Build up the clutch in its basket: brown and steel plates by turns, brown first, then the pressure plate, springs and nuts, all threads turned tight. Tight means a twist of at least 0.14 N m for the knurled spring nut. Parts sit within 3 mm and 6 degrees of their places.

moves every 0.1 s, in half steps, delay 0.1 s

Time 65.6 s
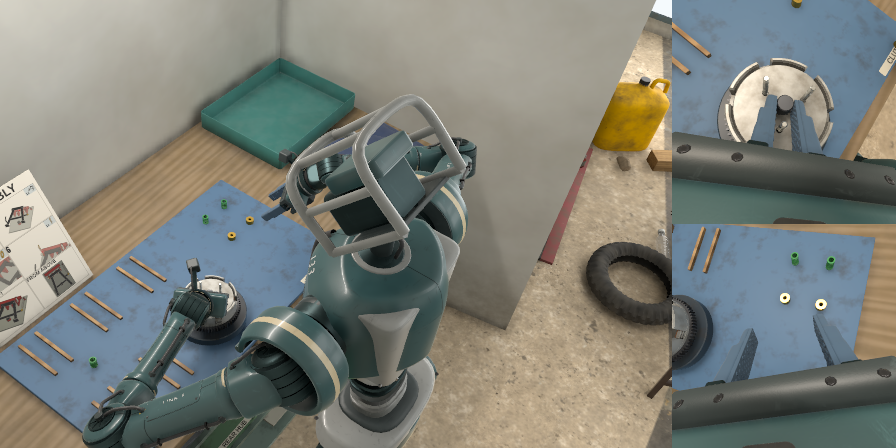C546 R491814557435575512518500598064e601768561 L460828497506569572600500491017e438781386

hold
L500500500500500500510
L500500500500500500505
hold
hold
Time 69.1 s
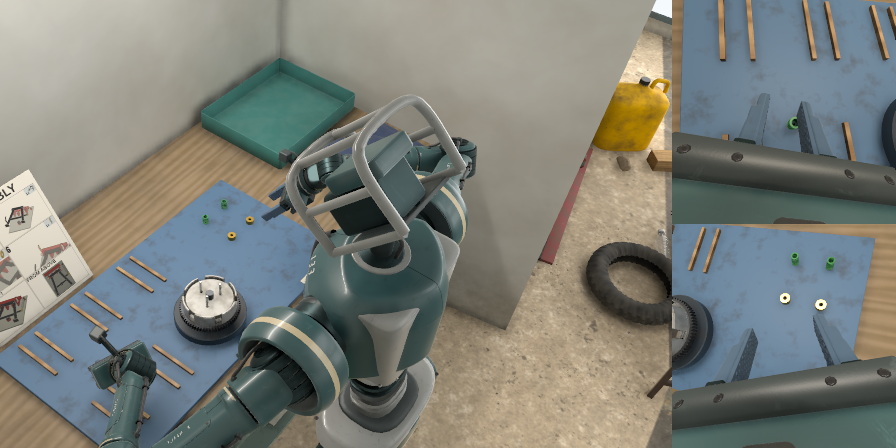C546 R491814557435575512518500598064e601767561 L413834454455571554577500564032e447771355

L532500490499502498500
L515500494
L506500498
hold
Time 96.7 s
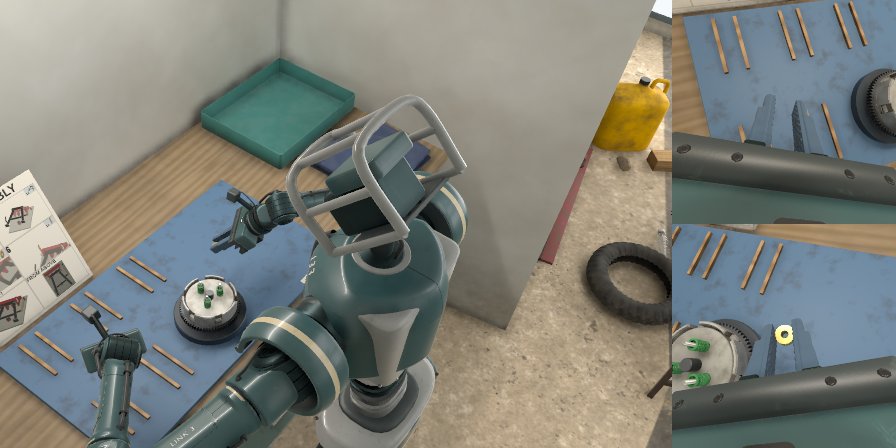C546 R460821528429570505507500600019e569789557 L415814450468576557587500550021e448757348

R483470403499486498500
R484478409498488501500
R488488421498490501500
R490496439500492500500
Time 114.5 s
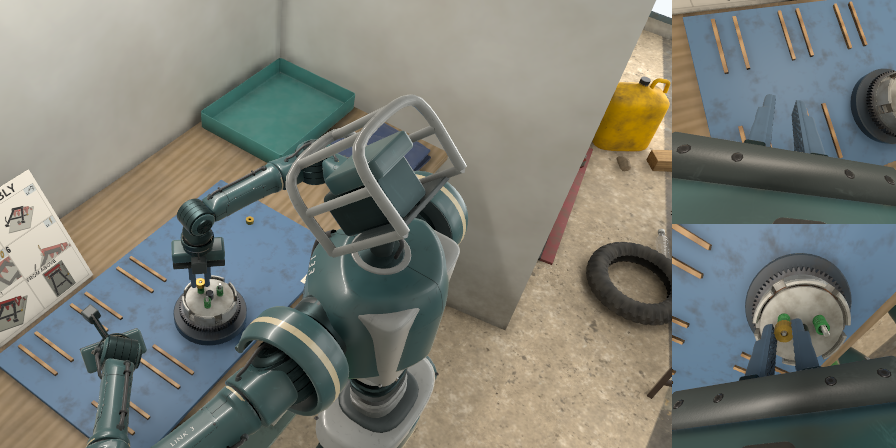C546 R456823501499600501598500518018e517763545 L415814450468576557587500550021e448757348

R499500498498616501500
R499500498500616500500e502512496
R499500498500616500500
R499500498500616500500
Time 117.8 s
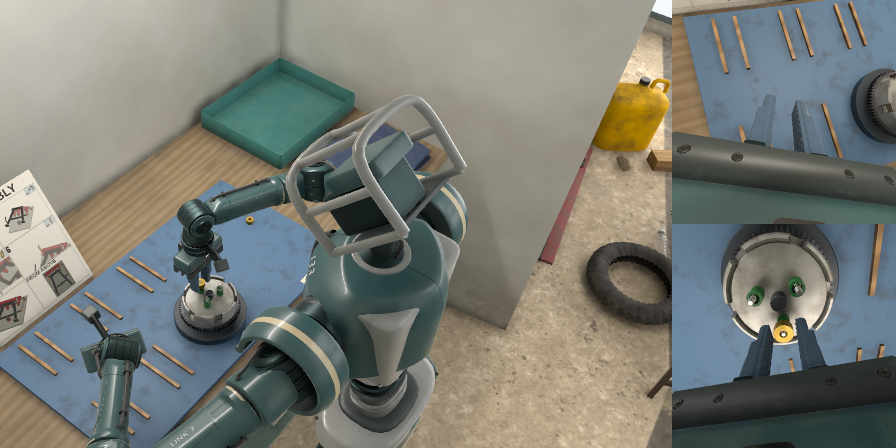C546 R456824501499600500455500411026e519773543 L415814450468576557587500550021e448757348

R500500500500386500500
R498500501500384500500
R500500500502384499500
R500500500500384500500e493476504
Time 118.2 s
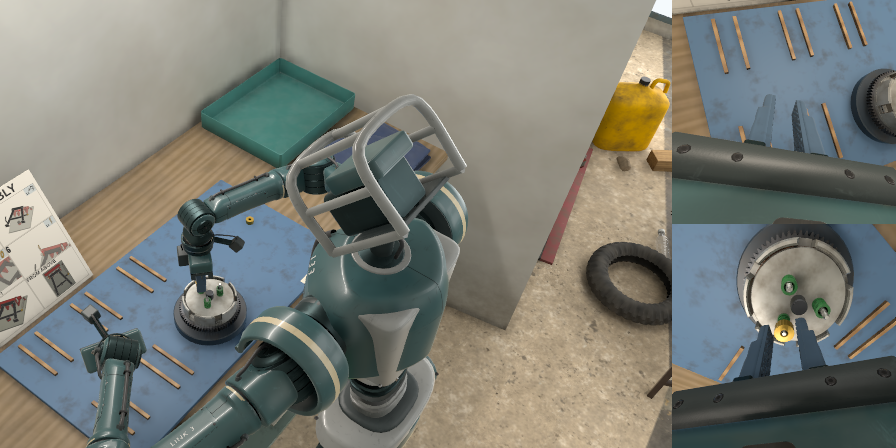C546 R456824501499600500535501406026e518770544 L415814450468576557587500550021e448757348

R500498500500384500500
R500498500500386500500
R500500500500386500500
R500500500500384500500
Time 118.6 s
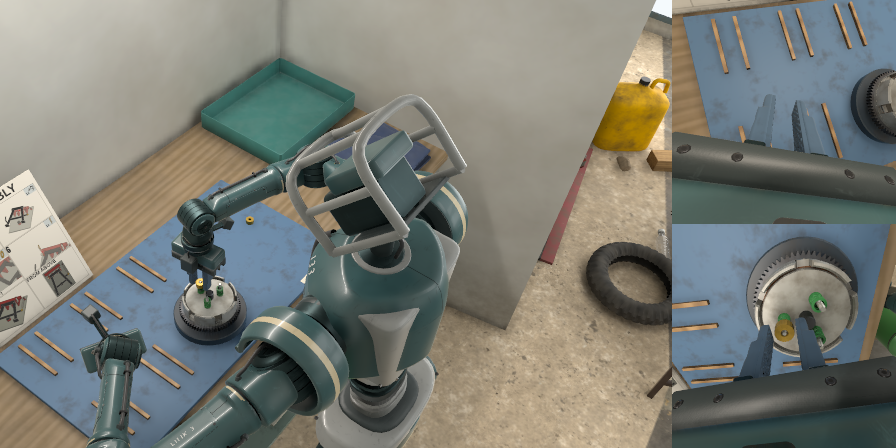C546 R456823501499600500593501463026e518765545 L415814450468576557587500550021e448757348

R500500500500384500500
R500500500502386499500e497482502
R500500500502386499500
R498500501500384500500
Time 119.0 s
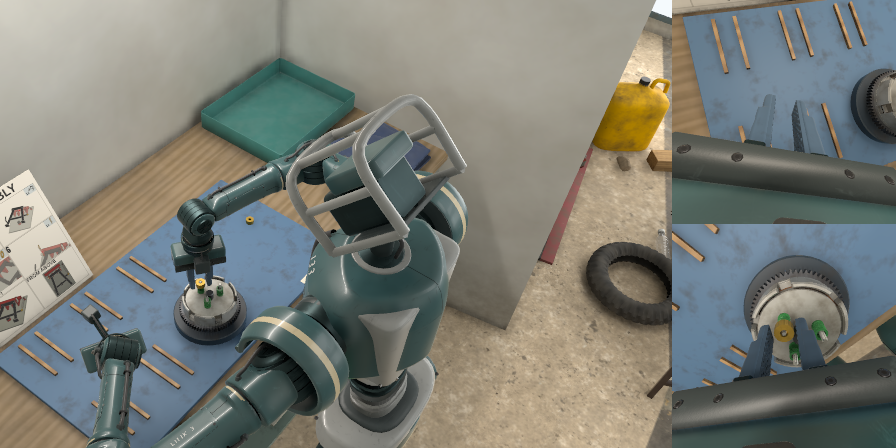C546 R456824501500600500590500544026e517763545 L415814450468576557587500550021e448757348

R500500500500384500500
R500500500500384500500e496484501
R500500500500386500500
R500500500500394500500
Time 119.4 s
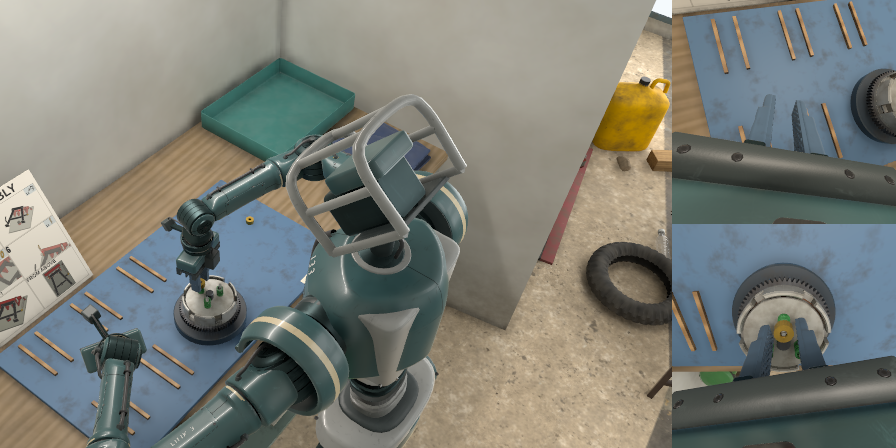C546 R456824501500600500527500596026e516760546 L415814450468576557587500550021e448757348

R500500500500430500500
hold
R500500500500496500500
hold
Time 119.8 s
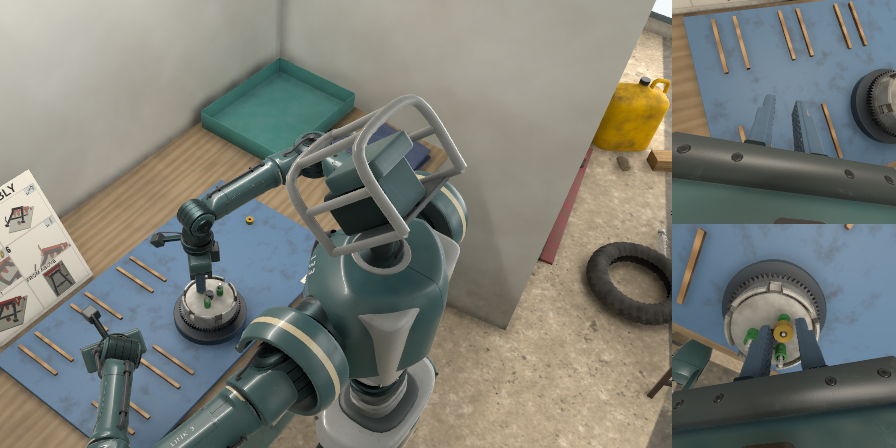C546 R456824501499600500476499597026e516759546 L415814450468576557587500550021e448757348

R500500500500502500483
R500500500500508500500
R500500500500522500500
R500500500500558500500
R500500500500592500500e503506501
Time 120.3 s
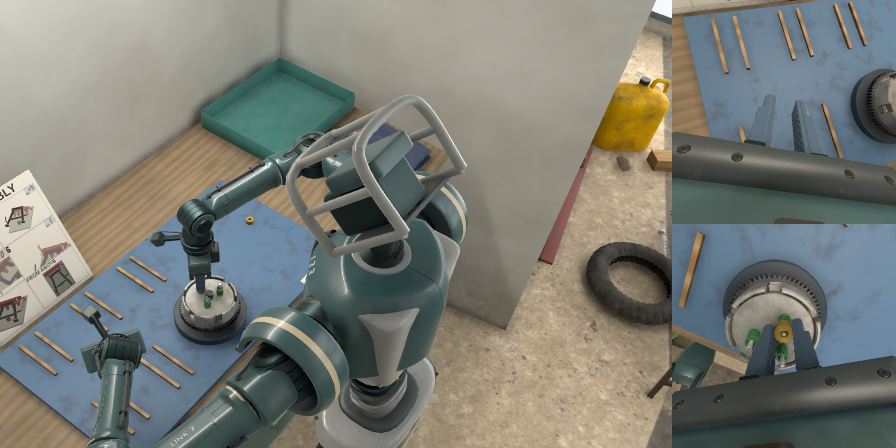C546 R456824501500600500483500599019e516759546 L415814450468576557587500550021e448757348

R500500500500610500500
R500500500500614500500
R500500500498614501500
R500500500498616501500e503508501
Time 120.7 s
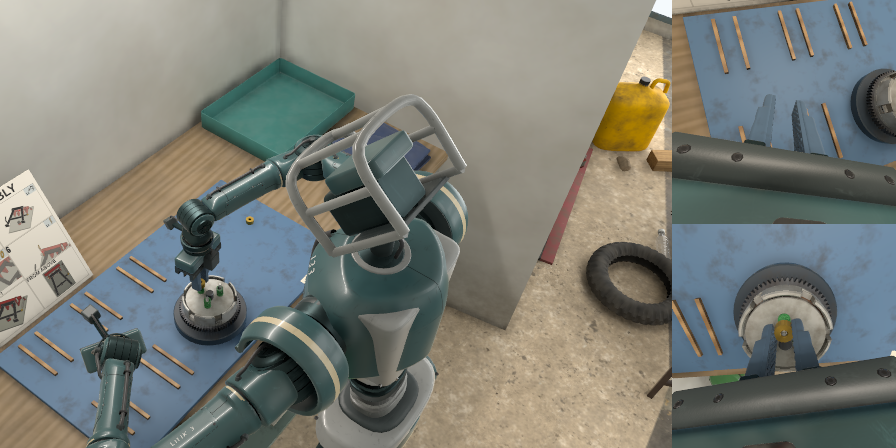C546 R456824501500600500553500585018e517761546 L415814450468576557587500550021e448757348

R500500500500616500500
R500500500500616500500
R500500500500614500500
R500500500500616500500
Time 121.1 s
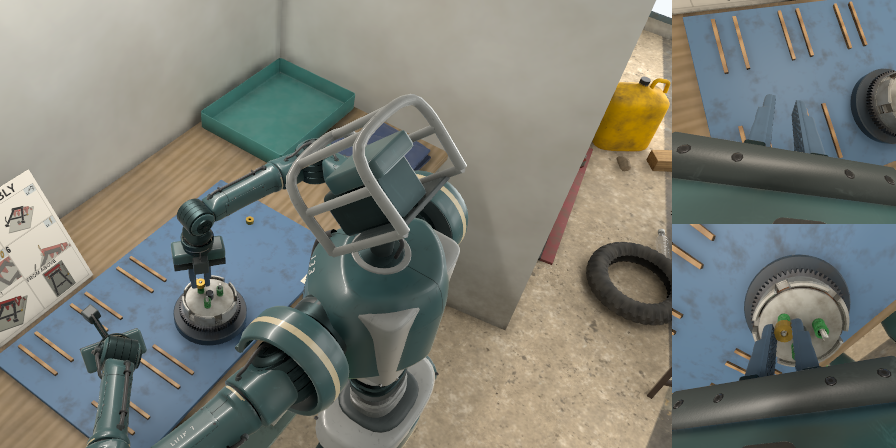C546 R456824501500600500598500518018e517763545 L415814450468576557587500550021e448757348

R500500500500616500500
R499500498500616500500e503512498
R499500498500614500500
R499500498500614500500
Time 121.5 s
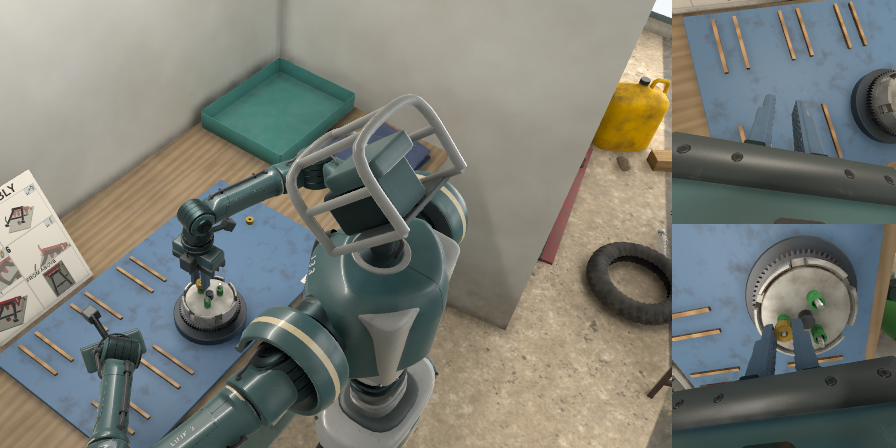C546 R456824501500600500579500438018e518767545 L415814450468576557587500550021e448757348

R500500500501616502500
R500500500501616502500
R498500501500614500500e504518495
R498502501500614500500
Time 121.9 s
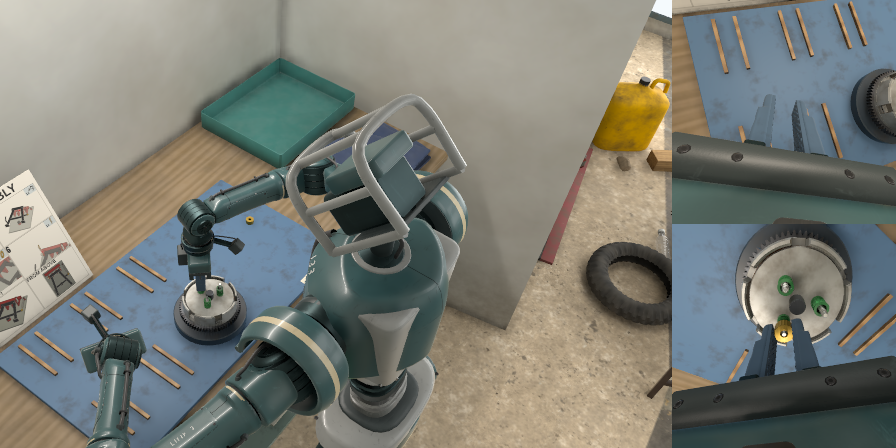C546 R456824501499600500518500402018e519771544 L415814450468576557587500550021e448757348

R498502501500616500500
R498502501500616500500e503518493
R500502500500616500500
R500502500500616500500
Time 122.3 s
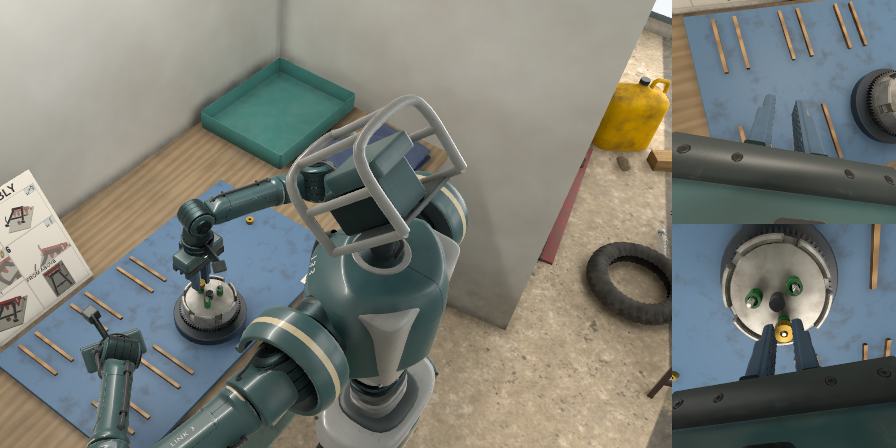C546 R456824501500600500439500420018e519775542 L415814450468576557587500550021e448757348

R500502500500614500500
R500502500500616500500
R500502500500616500500e504520488
R500502500500606500500
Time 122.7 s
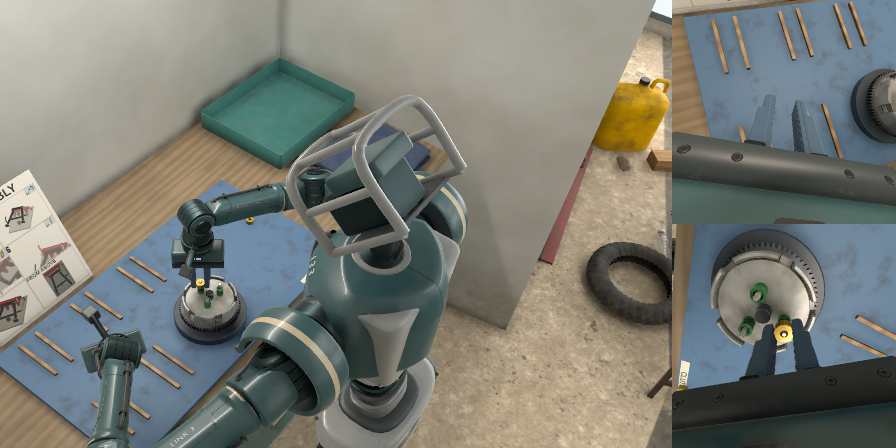C546 R456824501500600500400500503018e520780539 L415814450468576557587500550021e448757348

R500502500500568500500
R500502500500528500500
hold
hold
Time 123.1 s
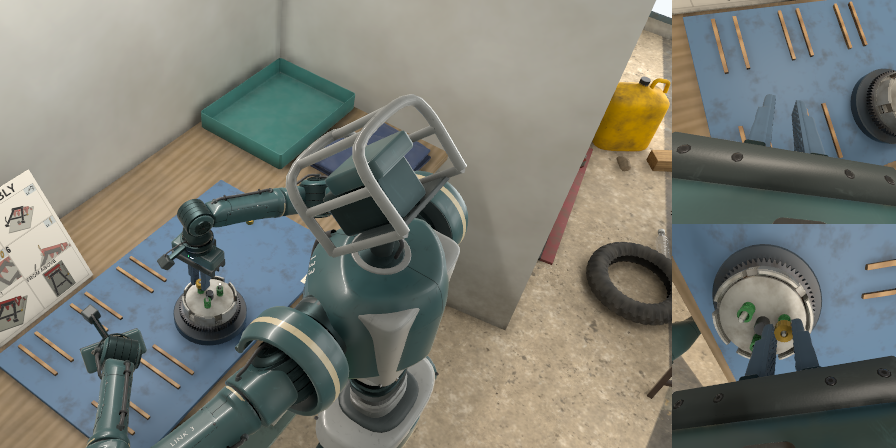C546 R456824501499600500414500552018e520783538 L415814450468576557587500550021e448757348

R500502500500490500510
R500502500500478500508
R500502500500446500500
R500498500500414500500
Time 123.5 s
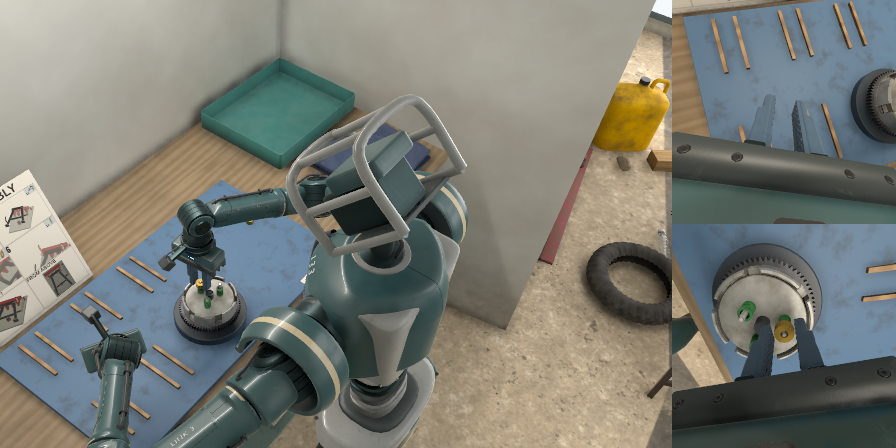C546 R456824501500600500411500546027e520783538 L415814450468576557587500550021e448757348

R501498502500396500500
R500500500500394500500e497472517
R500500500500392500500
R498498501500394500500
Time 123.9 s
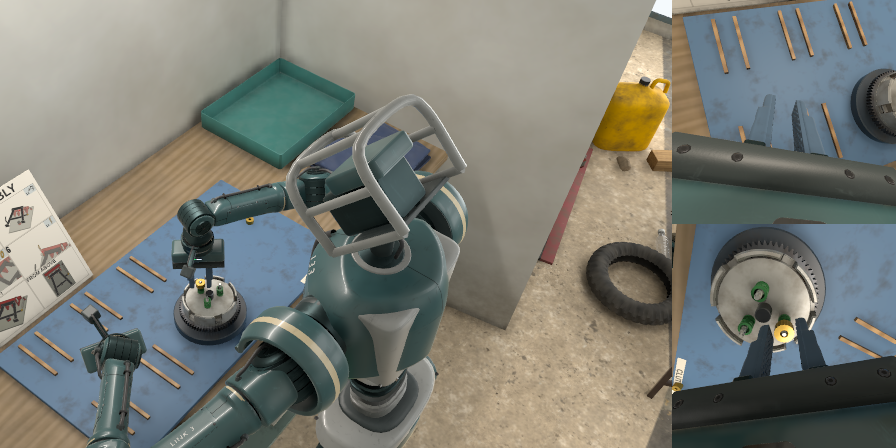C546 R456824501500600500402500479026e520778540 L415814450468576557587500550021e448757348

R500500500500394500500
R500500500500394500500
R500500500500394500500e497476509
R500500500500394500500
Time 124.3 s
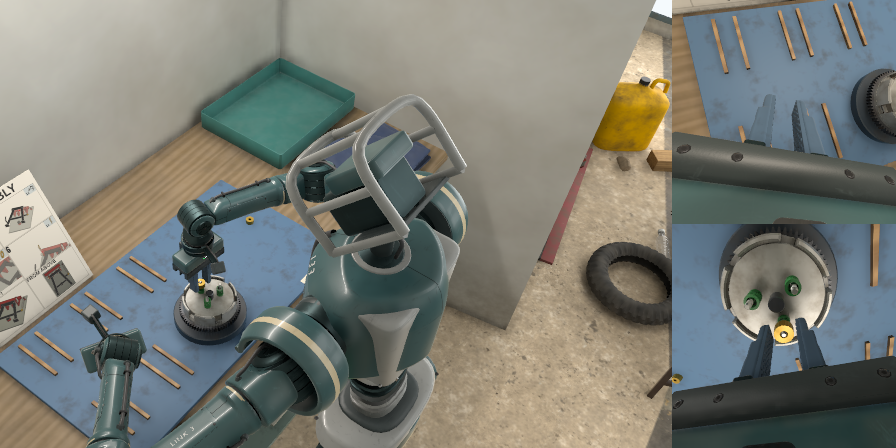C546 R456824501499600500437500422026e519774542 L415814450468576557587500550021e448757348

R500500500500394500500
R500500500500392500500
R498498501500394500500
R500500500500394500500
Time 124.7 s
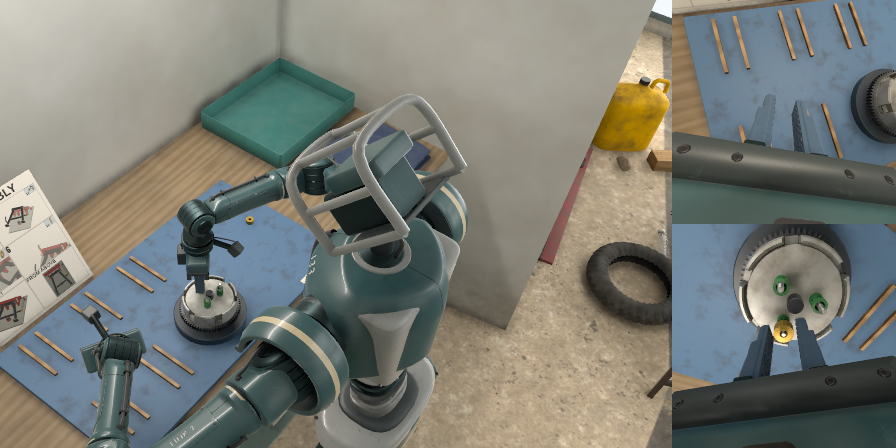C546 R456824501499600500509500400026e519770544 L415814450468576557587500550021e448757348

R500500500502394499500e497478507
R500500500502394499500
R500498500500394500500
R500500500500392500500
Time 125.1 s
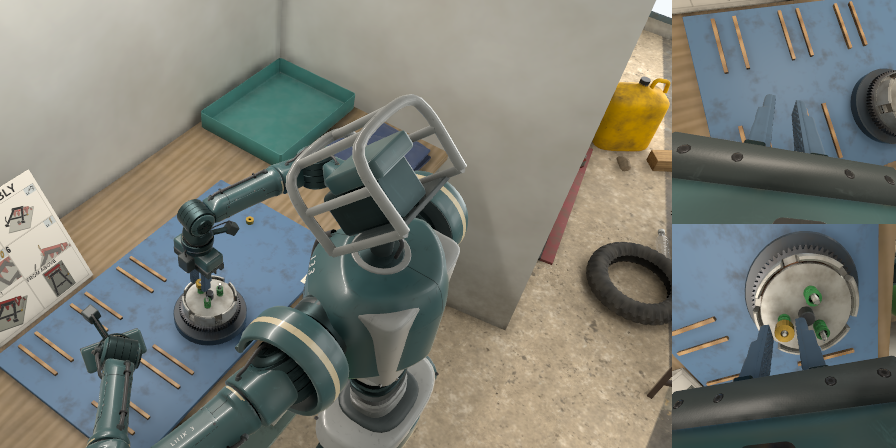C546 R456824501499600501582501442026e518766545 L415814450468576557587500550021e448757348

R500500500500392500500
R499500498500394500500e497482502
R500500500500394500500
R500500500500394500500
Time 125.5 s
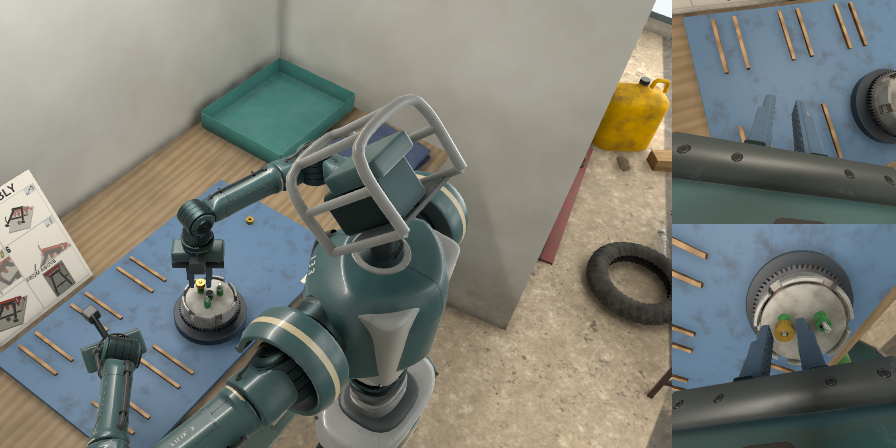C546 R456824501499600500599501516026e517763545 L415814450468576557587500550021e448757348

R500500500500394500500
R500500500500400500500
R500500500500436500500
R500500500500474500500
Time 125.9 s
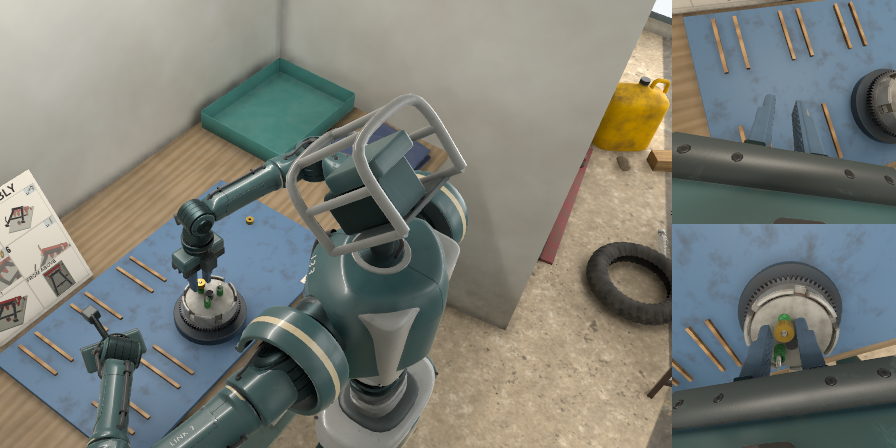C546 R456824501499600500561500580026e517761546 L415814450468576557587500550021e448757348

hold
hold
R500500500500508500483
R500500500500522500500
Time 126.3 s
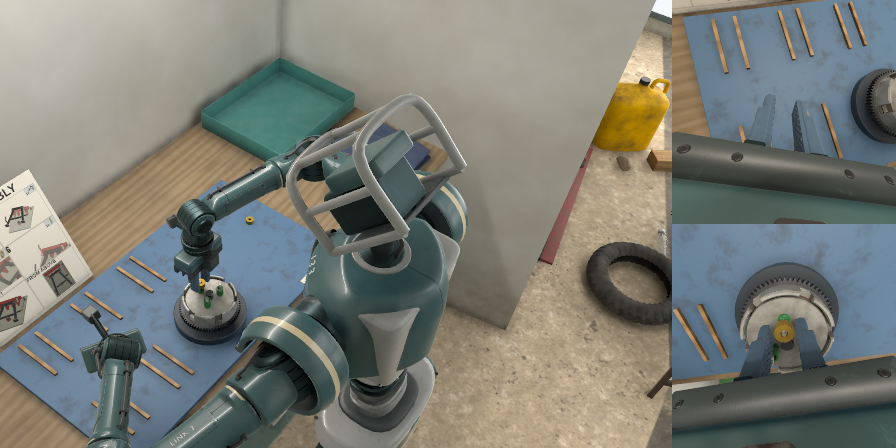C546 R456824501499600500551500586026e517761546 L415814450468576557587500550021e448757348

R500500500500558500500e500500500
R500500500500592500500
R500500500500608500500
R500500500500610500500
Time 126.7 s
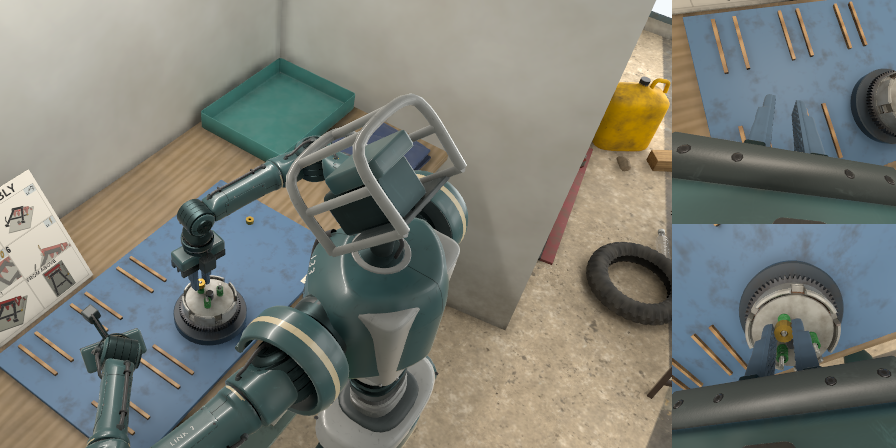C546 R456824501500600500574500568019e517762546 L415814450468576557587500550021e448757348

R500500500500612500500
R500500500500612500500e502510499
R500500500500612500500
R500500500500612500500
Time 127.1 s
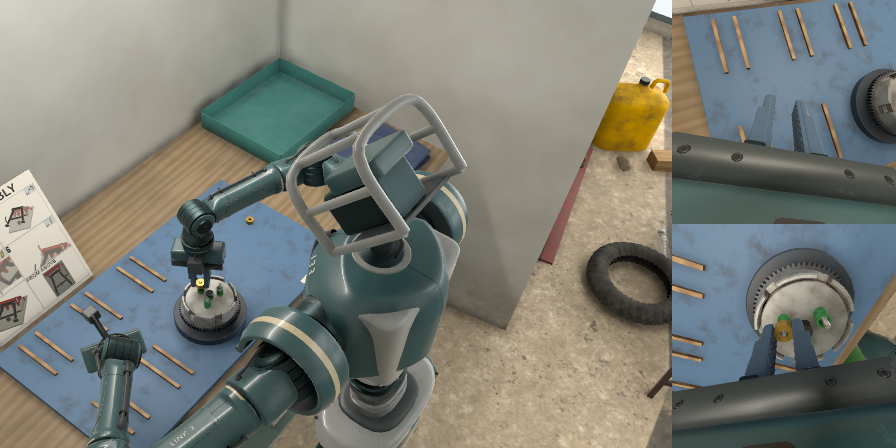C546 R456824501500600500599500484019e517765545 L415814450468576557587500550021e448757348

R500500500500612500500
R500500500500604500500
R500500500500566500500
R500500500500526500500
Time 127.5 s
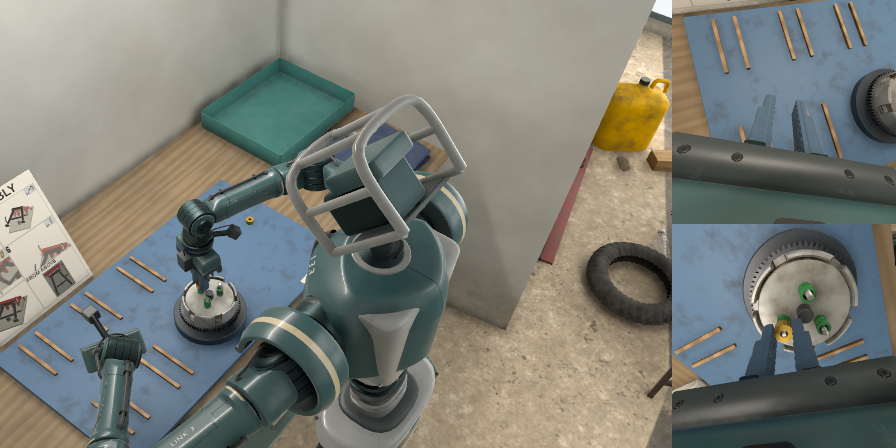C546 R456824501500600500565500424019e518768544 L415814450468576557587500550021e448757348

hold
hold
R498500501500506500500
R498500501500518500500
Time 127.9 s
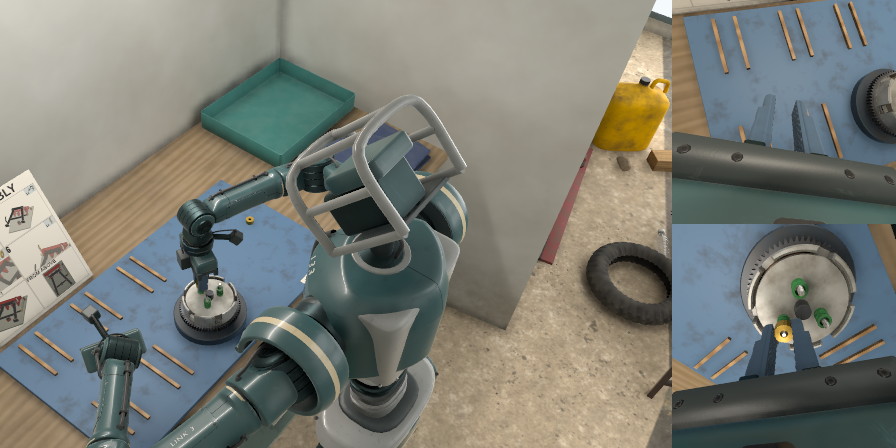C546 R456824501500600500548500412019e518769544 L415814450468576557587500550021e448757348

R500500500500534500500e500498500
R500500500501548502500
R500500500501554502500
R500500500500556500500
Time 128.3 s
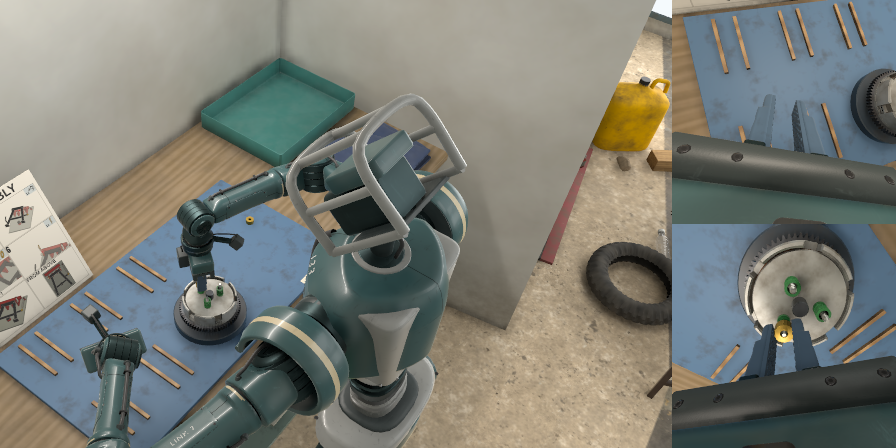C546 R456824501500600500528500404019e518769544 L415814450468576557587500550021e448757348

R498500501500554500500
R498500501500554500500
R500500500500556500500
R500500500500556500500
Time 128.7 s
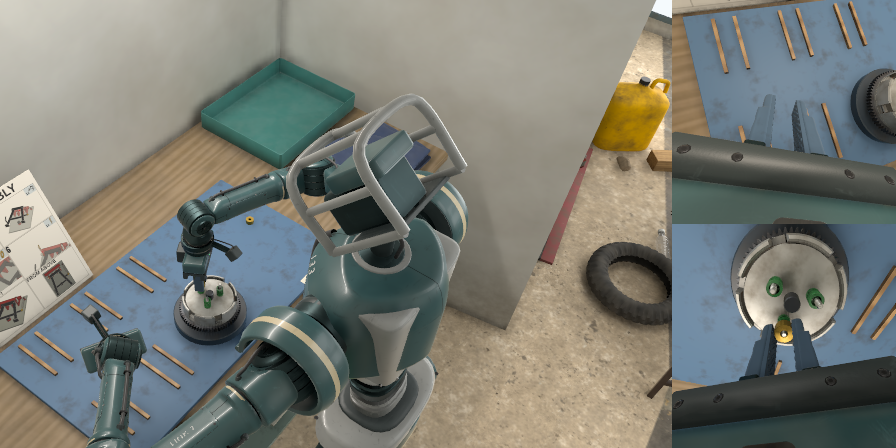C546 R456824501500600500488500401019e519771543 L415814450468576557587500550021e448757348

R500500500500556500500
R500500500500556500500
R500500500500556500500e502506499
R500500500500554500500
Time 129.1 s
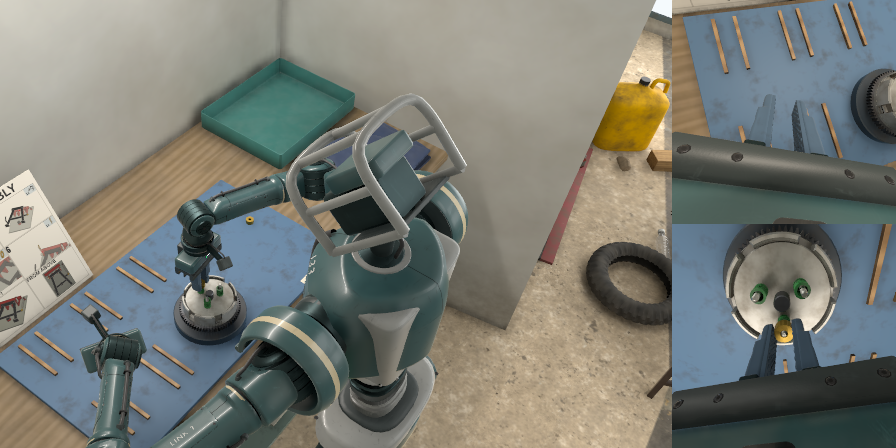C546 R456824501500600500450500413019e519774542 L415814450468576557587500550021e448757348

R500500500500484500500
hold
hold
hold
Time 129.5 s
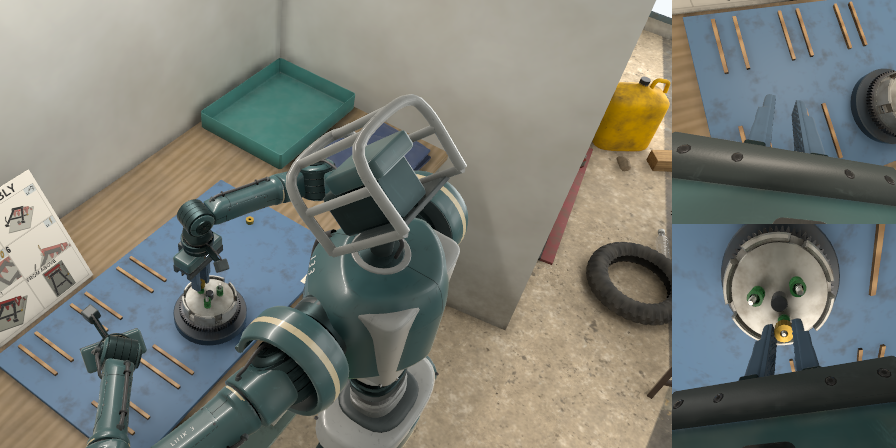C546 R456824501500600500446500416019e519774543 L415814450468576557587500550021e448757348

hold
R500500500500514500500
R500500500500528500500
R500500500500526500500
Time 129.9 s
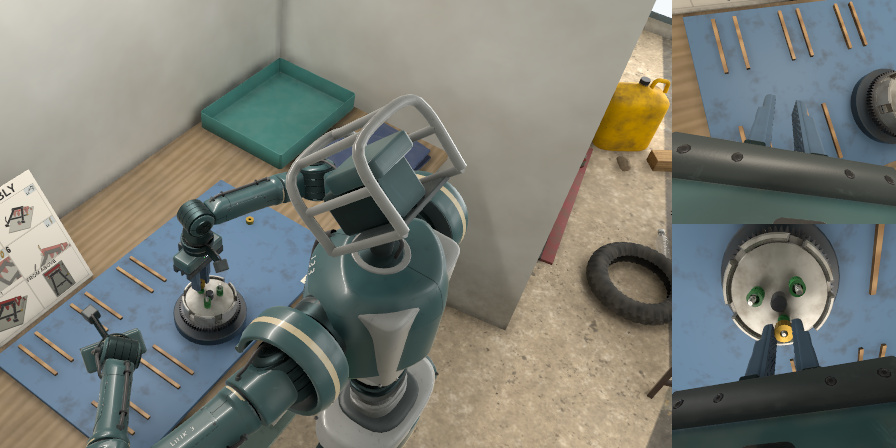C546 R456824501500600500442500419018e519774542 L415814450468576557587500550021e448757348

hold
hold
R500500500500502500515
hold
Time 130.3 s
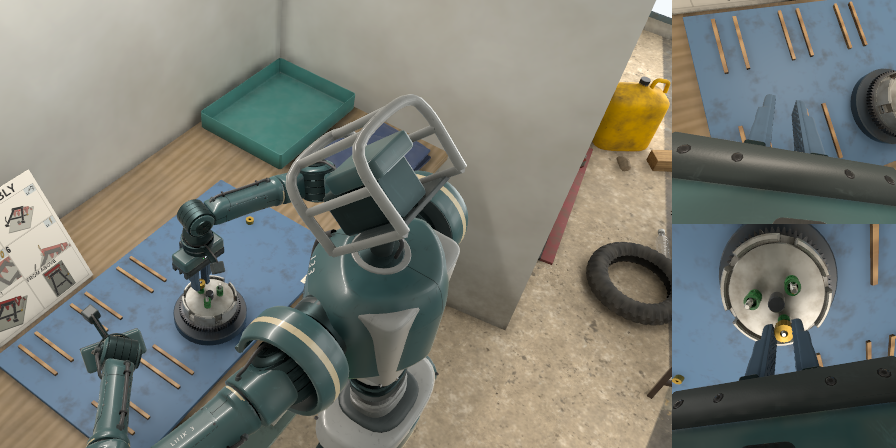C546 R456824501500600500436500423018e519774542 L415814450468576557587500550021e448757348

hold
hold
hold
hold
R501478502500480500500
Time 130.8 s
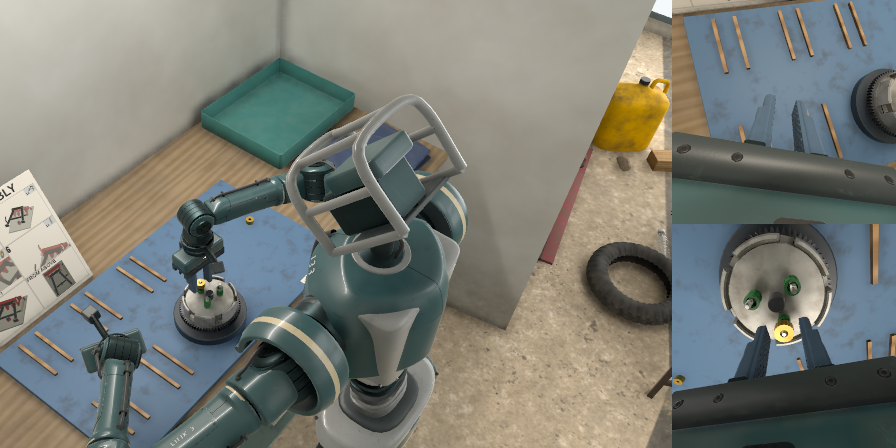C546 R456824501500600500435500424034e519774542 L415814450468576557587500550021e448757348

R503458505501458502500
R510462529504430507503
R521482556509410513500
R529498575513400515500
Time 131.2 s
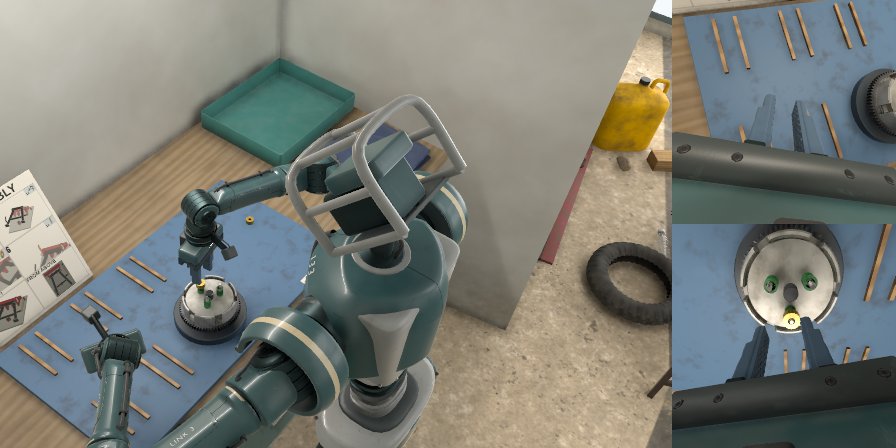C546 R458818505496600502468501405037e520771545 L415814450468576557587500550021e448757348

R531504578516398516500
R530510576520396515500e574476556
R529516572525398512500
R527518571531400513500
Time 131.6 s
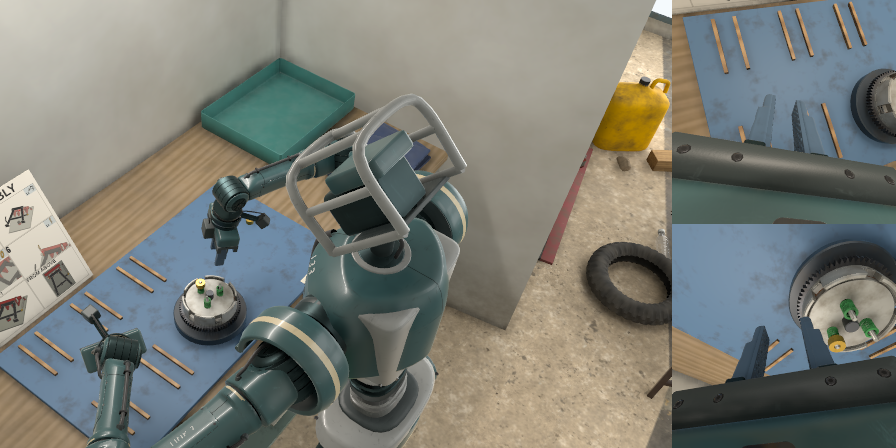C546 R464819521481598507539514409037e535767558 L415814450468576557587500550021e448757348

R527520571533402514500
R528522573539402512500
R529524575543404510500
R529526575548406506500e575476522
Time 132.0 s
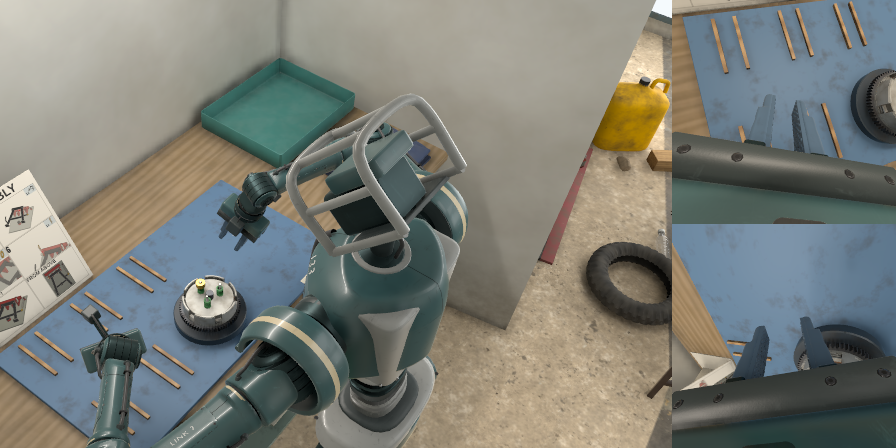C546 R470823536465593513585537462037e552763566 L415814450468576557587500550021e448757348

R528526577552408506500e572474517
R528524577555410503500
R530524576559412501500
R532524575564416498500
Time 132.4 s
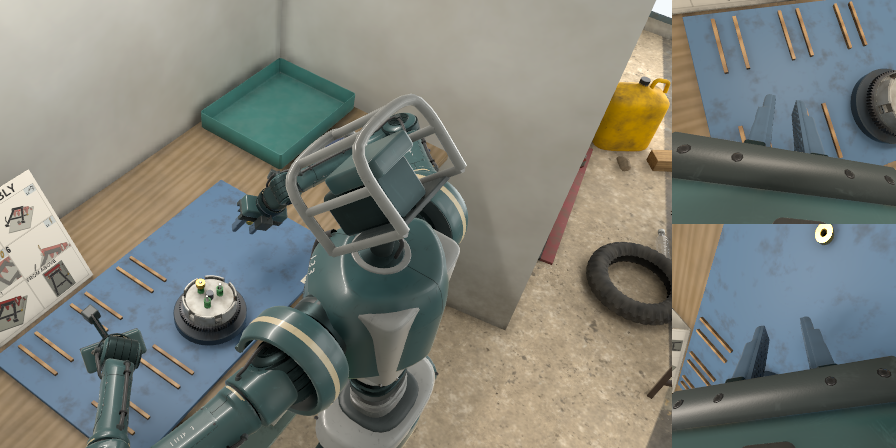C546 R476829552451585519584540537037e567759569 L415814450468576557587500550021e448757348

R530524576567420498500
R528522573559434498500
R530522569550448500500
R525518555536468503500
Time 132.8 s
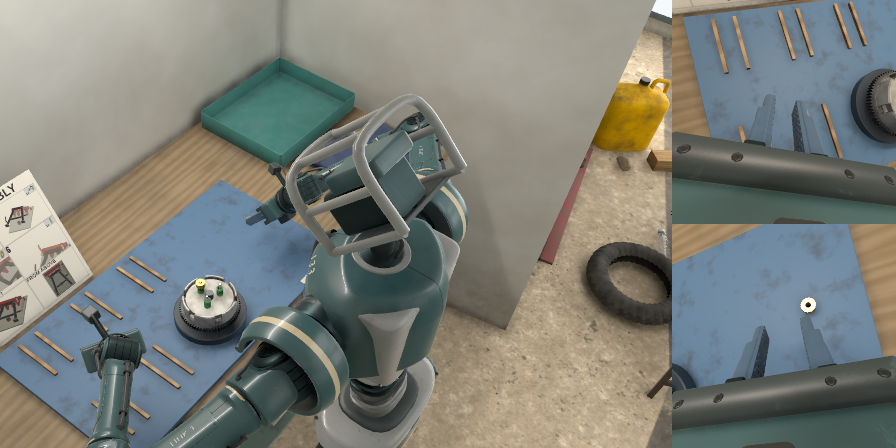C546 R483833567440575526551510585037e579756569 L415814450468576557587500550021e448757348

R518514541521484505500
R507506522508496504500
hold
hold
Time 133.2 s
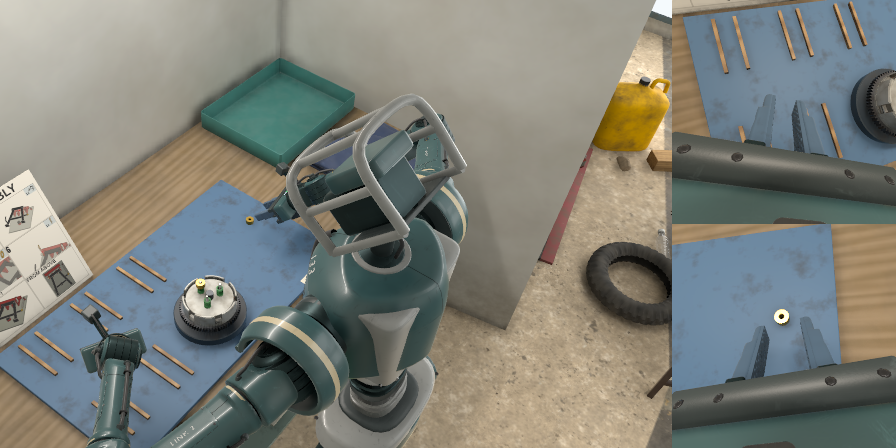C546 R486836574435570529541500591037e585757568 L415814450468576557587500550021e448757348

hold
R487512502
R473526504
R466538506
R465542509
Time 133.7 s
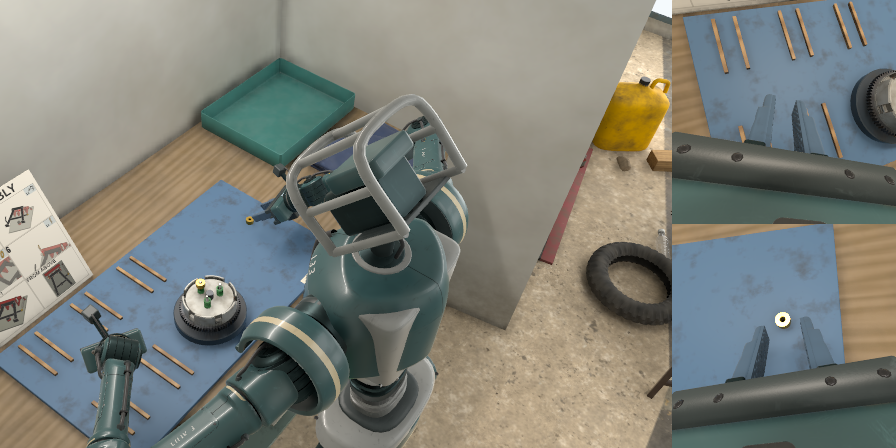C546 R483838574435570529541500591037e581759568 L415814450468576557587500550021e448757348

R471536510
R480526509
R489512505
R497504502
